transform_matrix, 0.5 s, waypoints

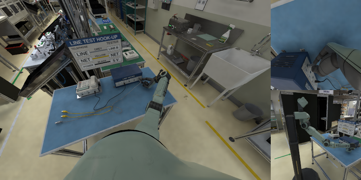R 753 -212 54, 58 81 -10, -12 -3 -99, 0, tips 19 43 148, 22 69 150, 8 53 76, -13 51 67. Base. Head -12 50. Camera 105 -16 716, 63 -13 -77, -20 -98 0
matrix: 0.808 -0.123 0.577 0.753 -0.584 -0.034 0.811 -0.212 -0.080 -0.992 -0.099 0.054; gripper: 0.000; thumb: 0.019 0.043 0.148; index: 0.022 0.069 0.150; middle: 0.008 0.053 0.076; ring: -0.013 0.051 0.067
base: 0.000 0.000 0.000
head: -0.201 0.878

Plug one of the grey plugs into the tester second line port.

matrix: 0.812 -0.130 0.569 0.759 -0.577 -0.033 0.816 -0.211 -0.087 -0.991 -0.102 0.054; thumb: 0.021 0.059 0.143; index: 0.024 0.053 0.144; ring: -0.013 0.050 0.068
